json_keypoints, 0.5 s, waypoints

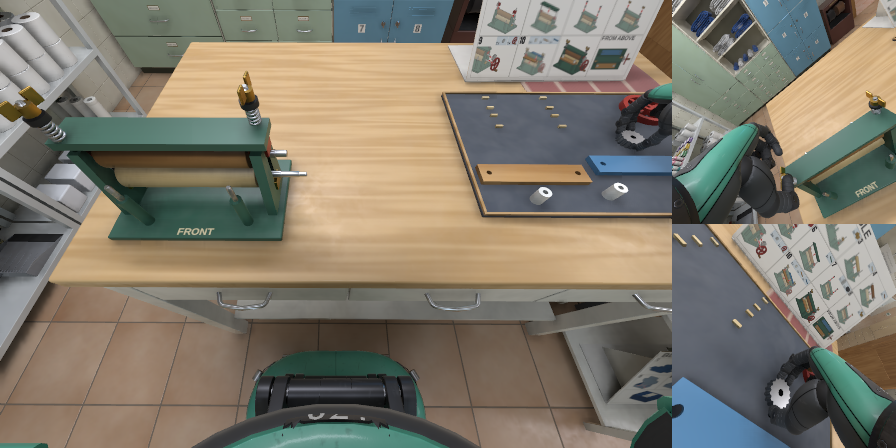R 600 -622 27, 1 -21 -98, 100 0 1, 36, tips 15 19 124, 24 70 125, 6 70 125, -10 40 63, -21 39 57. L 420 308 279, 1 0 -100, -100 0 -1, 18, tips 17 -24 107, 17 -70 107, 6 -43 74, -10 -40 66, -21 -39 60. Base. Head 0 46. Camera 179 0 381, 50 0 -86, 0 -100 0
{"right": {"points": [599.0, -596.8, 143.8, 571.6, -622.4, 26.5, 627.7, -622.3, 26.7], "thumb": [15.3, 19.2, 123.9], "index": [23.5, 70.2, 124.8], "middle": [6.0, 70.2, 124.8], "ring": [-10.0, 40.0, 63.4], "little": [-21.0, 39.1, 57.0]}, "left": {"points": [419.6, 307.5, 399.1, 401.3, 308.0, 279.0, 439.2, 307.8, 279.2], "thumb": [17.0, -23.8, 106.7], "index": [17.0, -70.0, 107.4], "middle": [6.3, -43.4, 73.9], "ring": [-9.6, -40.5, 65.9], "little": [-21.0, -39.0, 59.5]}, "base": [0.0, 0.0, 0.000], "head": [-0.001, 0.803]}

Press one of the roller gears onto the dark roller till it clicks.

{"right": {"points": [592.9, -586.6, 209.3, 576.0, -607.7, 90.7, 616.6, -607.3, 91.8], "thumb": [16.5, 40.6, 119.2], "index": [22.4, 58.2, 122.1], "middle": [6.1, 59.3, 120.8], "ring": [-9.9, 40.9, 58.1], "little": [-20.8, 39.1, 54.1]}, "left": {"points": [419.7, 307.5, 399.1, 401.3, 307.9, 279.0, 439.3, 307.8, 279.2], "thumb": [16.2, -22.9, 106.7], "index": [16.6, -70.1, 107.2], "middle": [6.3, -43.5, 73.4], "ring": [-9.6, -40.4, 65.4], "little": [-20.8, -38.9, 59.5]}}
